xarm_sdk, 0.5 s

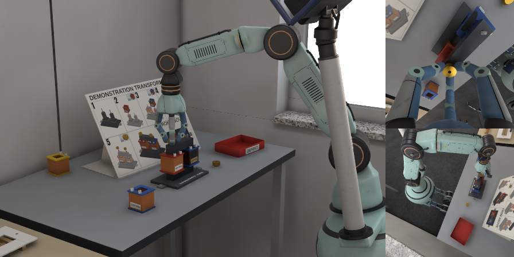R 501 127 146, 0 0 -100, -100 -6 0, 22, tips 0 -19 147, 16 10 147, -16 10 147. Base. Camera -474 1721 717, 47 -84 -28, -87 -49 -1
arm.set_servo_cartesian([501.4, 127.1, 146.3, 179.8, 0.1, -86.8])
arm.set_gripper_position(130)
arm.move_thumb(0.0, -19.1, 147.0)
arm.move_index(16.3, 9.8, 146.8)
arm.move_middle(-15.8, 9.7, 146.7)
base.move(0.0, 0.0, 0.0)

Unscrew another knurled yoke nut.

arm.set_servo_cartesian([501.8, 126.4, 147.1, 179.9, 0.1, -127.5])
arm.set_gripper_position(231)
arm.move_thumb(0.0, -27.7, 146.2)
arm.move_index(23.3, 14.3, 146.2)
arm.move_middle(-23.8, 13.3, 146.3)
base.move(-0.1, 0.0, 0.0)
